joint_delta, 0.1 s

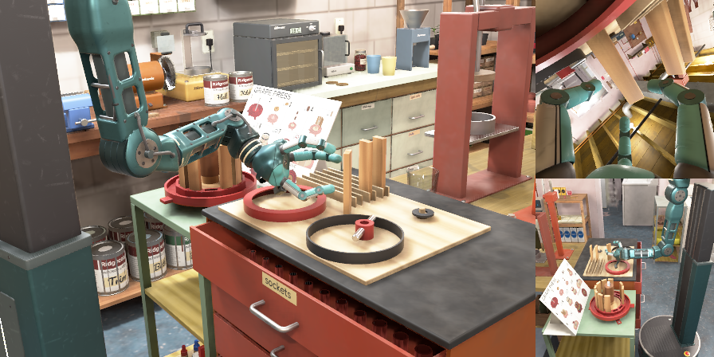R joints -1 0 95 -55 -94 50, 435 -218 114, 39 -92 -2, 45 18 87, 76, tips 0 -46 152, 40 23 152, -40 23 152. Torso joints 834. Base. Camera -541 -871 481, 73 61 -32, 63 -77 -4

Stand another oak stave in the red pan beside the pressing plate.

R476492514498476509499t500500500i500500500m500500500
